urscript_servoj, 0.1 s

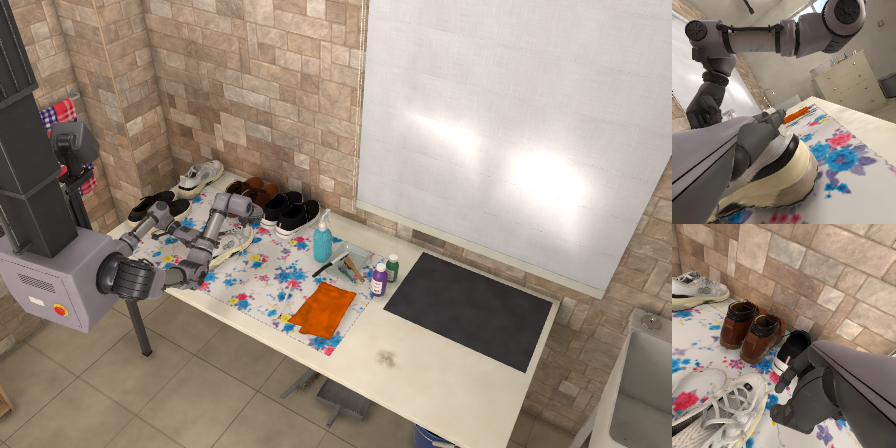R joints 44 -3 74 4 -80 11, 702 -210 892, 3 22 -97, 100 -8 1, 5, tips 15 33 125, 22 61 126, 5 43 74, -11 40 66, -27 38 59. L joints 38 -13 59 56 -92 -74, 550 -60 788, -14 -48 -86, -3 87 -48, 30, tips 56 -103 75, 30 -143 97, 5 -153 102, -20 -145 97, -45 -127 78. Torso joints 370. Base. Camera -801 -1124 2333, 73 25 -64, 35 -94 2
servoj([0.7630, -0.0556, 1.2988, 0.0773, -1.3876, 0.1901]) # right
rq_move(242) # right
set_thumb([0.015, 0.033, 0.125]) # right
set_index([0.022, 0.061, 0.126]) # right
set_middle([0.005, 0.043, 0.074]) # right
set_ring([-0.011, 0.040, 0.066]) # right
set_little([-0.027, 0.038, 0.059]) # right
servoj([0.6599, -0.2329, 1.0384, 0.9780, -1.6129, -1.2830]) # left
rq_move(175) # left
set_thumb([0.056, -0.103, 0.075]) # left
set_index([0.030, -0.143, 0.097]) # left
set_middle([0.005, -0.153, 0.102]) # left
set_ring([-0.020, -0.145, 0.097]) # left
set_little([-0.045, -0.127, 0.078]) # left
set_torso([0.370])
set_base([0.000, 0.000, 0.0000])

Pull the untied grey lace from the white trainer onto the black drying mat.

servoj([0.8084, -0.1039, 1.2523, -0.0149, -1.4822, 0.3165]) # right
rq_move(255) # right
set_thumb([0.015, 0.035, 0.124]) # right
set_index([0.022, 0.058, 0.125]) # right
set_middle([0.005, 0.043, 0.073]) # right
set_ring([-0.012, 0.040, 0.066]) # right
servoj([0.6497, -0.2432, 1.0331, 0.9158, -1.6123, -1.2594]) # left
rq_move(215) # left
set_thumb([0.054, -0.104, 0.074]) # left
set_index([0.025, -0.135, 0.106]) # left
set_middle([0.005, -0.153, 0.103]) # left
set_ring([-0.015, -0.133, 0.109]) # left
set_little([-0.043, -0.128, 0.075]) # left
set_torso([0.369])
